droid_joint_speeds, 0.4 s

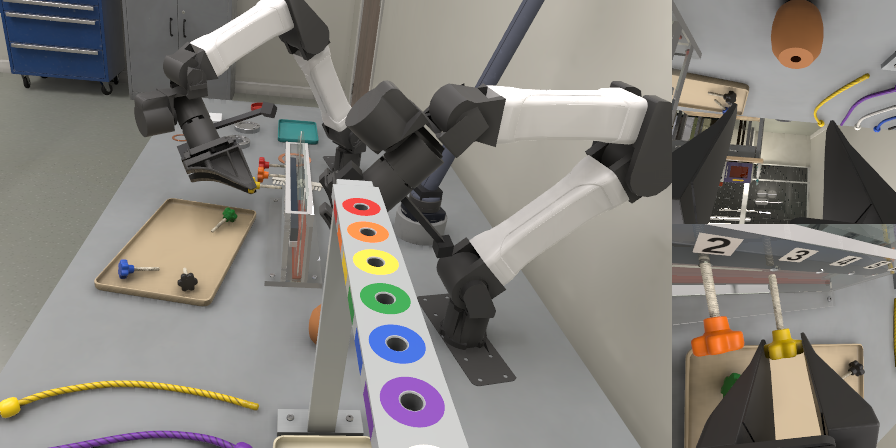R joints 23 32 85 67 43 20, 332 -40 93, -33 65 -68, 12 74 66, 29. L joints 7 -45 138 48 88 -8, 261 275 121, 62 -11 -77, 25 97 6, 75. Camera 471 832 510, -29 -83 -48, -96 28 11

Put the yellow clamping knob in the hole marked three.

[0.01, -0.01, 0.00, 0.00, -0.01, 0.02, 0.75, 0.00, 0.00, 0.00, 0.00, 0.00, 0.00, 0.00]
